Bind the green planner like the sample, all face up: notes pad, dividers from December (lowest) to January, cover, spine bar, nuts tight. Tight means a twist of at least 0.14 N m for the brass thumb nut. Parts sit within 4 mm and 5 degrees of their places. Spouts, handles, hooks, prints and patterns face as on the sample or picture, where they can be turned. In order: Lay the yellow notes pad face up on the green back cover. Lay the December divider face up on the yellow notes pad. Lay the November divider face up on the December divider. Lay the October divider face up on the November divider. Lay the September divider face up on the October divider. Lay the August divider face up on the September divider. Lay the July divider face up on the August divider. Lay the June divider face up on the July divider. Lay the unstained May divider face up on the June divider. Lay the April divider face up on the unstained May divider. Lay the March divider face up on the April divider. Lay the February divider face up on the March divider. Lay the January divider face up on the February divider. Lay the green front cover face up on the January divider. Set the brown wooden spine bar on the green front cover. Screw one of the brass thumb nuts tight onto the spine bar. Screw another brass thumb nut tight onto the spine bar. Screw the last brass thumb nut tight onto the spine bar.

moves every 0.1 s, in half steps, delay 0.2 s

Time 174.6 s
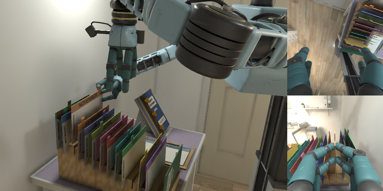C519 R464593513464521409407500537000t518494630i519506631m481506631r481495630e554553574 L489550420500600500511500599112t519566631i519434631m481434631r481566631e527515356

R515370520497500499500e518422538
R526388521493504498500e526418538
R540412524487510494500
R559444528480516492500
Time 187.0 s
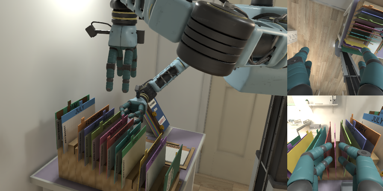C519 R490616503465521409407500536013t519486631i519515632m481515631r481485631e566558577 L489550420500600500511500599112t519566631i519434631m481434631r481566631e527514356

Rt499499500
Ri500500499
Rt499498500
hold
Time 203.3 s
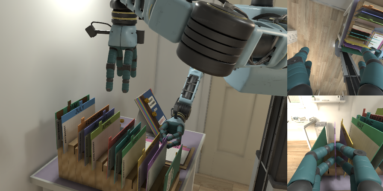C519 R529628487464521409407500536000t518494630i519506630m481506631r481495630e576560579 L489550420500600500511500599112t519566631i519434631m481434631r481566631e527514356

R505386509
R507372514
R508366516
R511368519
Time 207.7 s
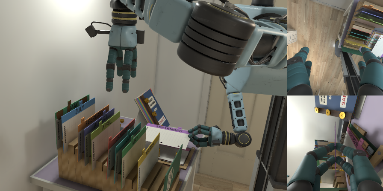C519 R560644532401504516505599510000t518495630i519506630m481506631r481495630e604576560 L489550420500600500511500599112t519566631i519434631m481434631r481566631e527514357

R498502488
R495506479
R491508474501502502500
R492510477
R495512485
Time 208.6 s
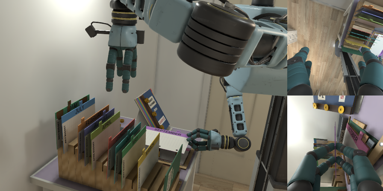C519 R559646527401503517505599511000t518495630i519506630m481506631r481495630e604579556 L489550420500600500511500599112t519566631i519434631m481434631r481566631e527514356

R502520499495500498500
R502524499490500495500
R503526501485500493500
R503526501482502489500
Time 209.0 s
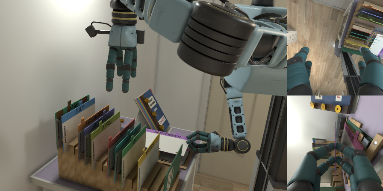C519 R559649527402504517505599509000t518495630i519506630m481506631r481495630e604580553 L489550420500600500511500599112t519566631i519434631m481434631r481566631e527514356

R501522502483502481500
R501514502484502472500
R501506502488500470500e493474547
R502500499491500475500
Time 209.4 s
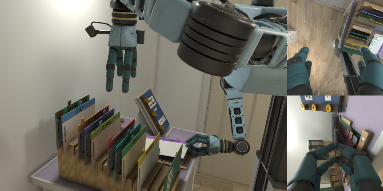C519 R559654527402512517512599500000t518495630i519506630m481506631r481495630e604581553 L489550420500600500511500599112t519566631i519434631m481434631r481566631e527514356

hold
Rt500520488
hold
hold
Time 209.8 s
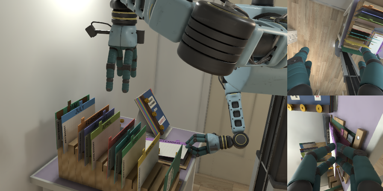C519 R559655527405527516526596494000t518495630i519506631m481507631r481495630e603577560 L489550420500600500511500599112t519566631i519434631m481434631r481566631e527514356

Rt500511495i500482490m500481490r500516491
Rt500501500i500501500m500500499r500501500
Rt500498500i500502500m500502500r500498500
Rt500496500i500503500m500504500r500496500
Rt500493500i500505499m500505499r500493500
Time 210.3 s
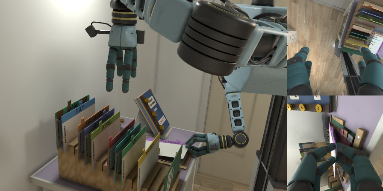C519 R559655527405527516527596494000t518494630i519508631m481508631r481494630e603577560 L489550420500600500511500599112t519566631i519434631m481434631r481566631e527514356

Rt500492500i500505499m500505499r500492500
Rt500495501i500504500m500504500r500495501
hold
hold
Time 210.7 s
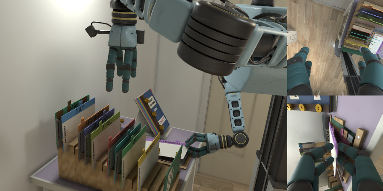C519 R558655527405527516527596494009t518488630i519513631m481513631r481488630e603577560 L489550420500600500511500599112t519566631i519434631m481434631r481566631e527514356

hold
R504500501
R508500497
R515498495
R526498491
R534492488500498500500
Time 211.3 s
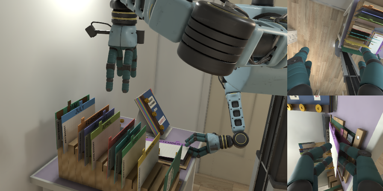C519 R559655527405527516527596494013t518485631i519515631m481515631r481486631e603577560 L489550420500600500511500599112t519566631i519434631m481434631r481566631e527514356

R539486484503496501500
R535466484506492504500
R527444486513488508500
R513418489519482512500
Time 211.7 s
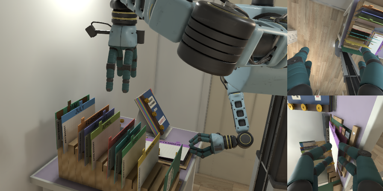C519 R564654525405527515527596495013t518486631i519515631m481515631r481486631e605576559 L489550420500600500511500599112t519566631i519434631m481434631r481566631e527514356

R494400494526476519500e490460556
R476390498531470521500e478452565
R460388499531468523500
R447390499531468521500
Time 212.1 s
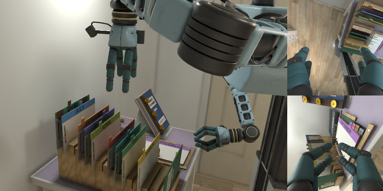C519 R566642523403521509522597506013t518486631i519515631m481515631r481486631e606572565 L489550420500600500511500599112t519566631i519434631m481434631r481566631e527514356

R439392500531468523500
R436394499531468523500
R434394500533468522500
R434394500531468523500
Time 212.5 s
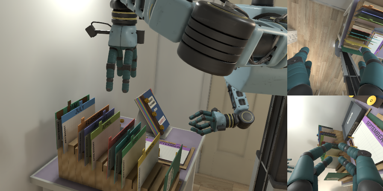C519 R558623523401510493508596527013t518486631i519515631m481515631r481486631e601561577 L489550420500600500511500599112t519566631i519434631m481434631r481566631e527514356

R434394500531468523500
R434394500531468523500
R434394500533468522500
R434394500533468522500
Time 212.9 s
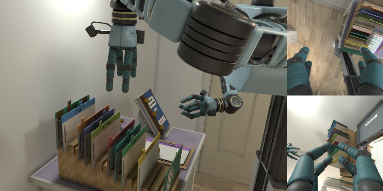C519 R546605522403501476490589544013t518486631i519515631m481515631r481486631e597547586 L489550420500600500511500599112t519566631i519434631m481434631r481566631e527514356

R434396500531468523500
R434406498531468521500
R433422496531468521500
R430448495531470521500
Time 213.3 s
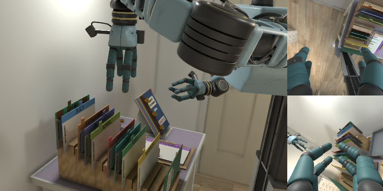C519 R535587522410496457470577557013t518486631i519515631m481515631r481486631e594529591 L489550420500600500511500599112t519566631i519434631m481434631r481566631e527514356

R428474493531470521500
R426496494531470521500
R425510492533470520500
R423518491532470519500
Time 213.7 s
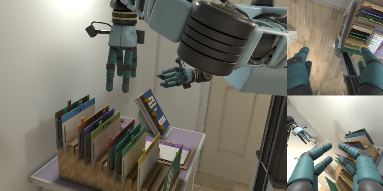C519 R523577520420495440450561562013t518486631i519515631m481515631r481486631e594519592 L489550420500600500511500599112t519566631i519434631m481434631r481566631e527514356

R423522491532470519500
R421522492532470519500
R421522492532472519500
R421520492532472519500
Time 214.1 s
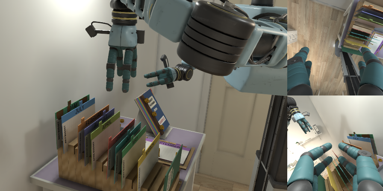C519 R510579519433498426432542560013t518486631i519515631m481515631r481486631e591526592 L489550420500600500511500599112t519566631i519434631m481434631r481566631e527514356

R420520490532472519500
R422520489534470518500
R424522488534470518500
R430526488531474517500
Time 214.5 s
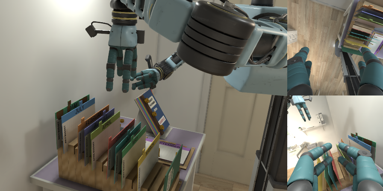C519 R496583517447506415418523553013t518486631i519515631m481515631r481486631e583537590 L489550420500600500511500599112t519566631i519434631m481434631r481566631e527514356

R441536489526478514500
R456546488519484512500
R473560488513490508500
R487568488
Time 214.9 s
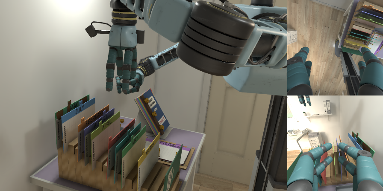C519 R483588515461517410409506541013t518486631i519515631m481515631r481486631e571545585 L489550420500600500511500599112t519566631i519434631m481434631r481566631e527514356

R496570489
R498564488502500499500
R495554485
R496544482
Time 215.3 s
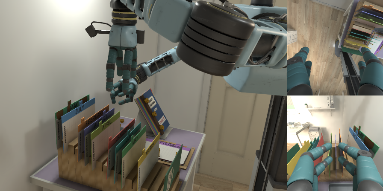C519 R479599513465520409407500536013t518486631i519515631m481515631r481486631e564551580 L489550420500600500511500599112t519566631i519434631m481434631r481566631e527514356

R495538480
R495532480
R496528482
R497522486
